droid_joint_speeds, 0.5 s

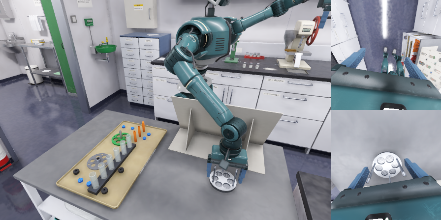R joints 85 69 -122 67 -76 55 -120, 420 -561 54, 0 0 -100, -92 -40 0, 100. L joints 118 30 -89 60 -75 115 -146, 530 233 507, 0 0 -100, 0 -100 0, 110. Torso joints 476. Base. Camera 546 -1049 592, -55 68 -49, 78 62 -2

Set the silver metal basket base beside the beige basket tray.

[0.01, 0.00, 0.00, 0.00, 0.00, 0.00, 0.00, 0.35, 0.00, 0.00, 0.00, 0.00, 0.00, 0.00, 0.00, 0.00, 0.000, 0.000, 0.000, 0.000]
